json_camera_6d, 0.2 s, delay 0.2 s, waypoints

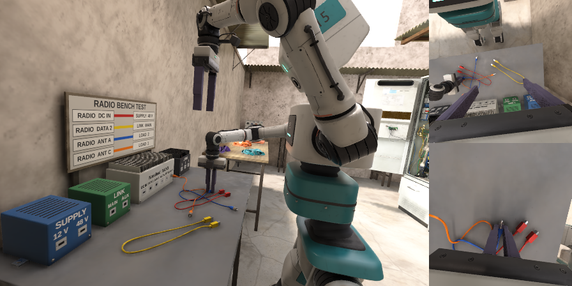R -21 233 1053, -6 98 18, 96 11 -26, 14. L -32 -114 674, -8 99 15, -24 12 -96, 128. Base. Camera 397, 8 -99 -14
{"right": {"position": [-0.021, 0.233, 1.053], "rotation": [0.277, -0.151, 0.949, 0.959, 0.108, -0.263], "gripper": 0.014}, "left": {"position": [-0.032, -0.114, 0.674], "rotation": [0.969, 0.108, -0.223, -0.236, 0.124, -0.964], "gripper": 0.128}, "base": [0.000, 0.000, 0.000]}

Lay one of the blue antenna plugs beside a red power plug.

{"right": {"position": [-0.021, 0.232, 1.053], "rotation": [0.290, -0.151, 0.945, 0.955, 0.112, -0.275], "gripper": 0.025}, "left": {"position": [-0.032, -0.114, 0.674], "rotation": [0.969, 0.108, -0.223, -0.236, 0.124, -0.964], "gripper": 0.128}, "base": [0.000, 0.000, 0.000]}
